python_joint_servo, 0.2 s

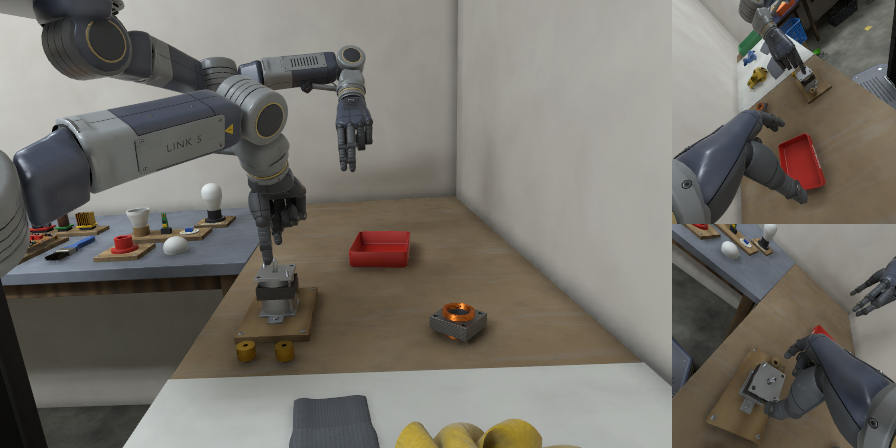R joints -10 55 -61 68 70 -71 -42, 386 197 120, 0 0 -100, -27 96 0, 52, tips 15 1 124, 15 92 125, 6 44 74, -10 40 66, -22 40 59. L joints 76 81 -77 48 110 -101 -100, 418 526 207, 0 0 -100, -28 96 0, 96, tips 15 12 123, 24 -105 124, 6 -106 125, -10 -40 66, -21 -39 60. Torso joints 628. Base. Camera 692 -389 326, -31 91 -26, 95 30 -6
right.servo_j([-0.180, 0.964, -1.068, 1.191, 1.230, -1.231, -0.734])
right.gripper.move(0.052)
right.move_thumb(0.015, 0.001, 0.124)
right.move_index(0.015, 0.092, 0.125)
right.move_middle(0.006, 0.044, 0.074)
right.move_ring(-0.010, 0.040, 0.066)
right.move_little(-0.022, 0.040, 0.059)
left.servo_j([1.333, 1.405, -1.340, 0.830, 1.929, -1.763, -1.742])
left.gripper.move(0.096)
left.move_thumb(0.015, 0.012, 0.123)
left.move_index(0.024, -0.105, 0.124)
left.move_middle(0.006, -0.106, 0.125)
left.move_ring(-0.010, -0.040, 0.066)
left.move_little(-0.021, -0.039, 0.060)
torso.move(0.628)
base.move(0.000, 0.000, 0.000)

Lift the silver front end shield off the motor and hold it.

right.servo_j([-0.184, 0.931, -1.068, 1.150, 1.233, -1.203, -0.791])
right.gripper.move(0.043)
right.move_thumb(0.015, 0.009, 0.125)
right.move_index(0.015, 0.084, 0.126)
right.move_middle(0.006, 0.044, 0.073)
left.move_index(0.023, -0.106, 0.124)
left.move_ring(-0.010, -0.041, 0.066)
left.move_little(-0.021, -0.039, 0.061)
